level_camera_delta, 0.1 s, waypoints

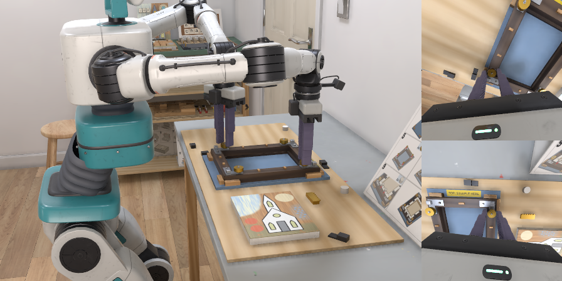R 239 501 1263, 0 100 0, 5 0 -100, 30. L 29 501 1414, 0 100 0, 66 0 -75, 30. Base. Camera 1350, -1 33 94, 100 3 0

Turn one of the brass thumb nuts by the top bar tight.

R500501500500470500500 L500500500500470500500 B499500500
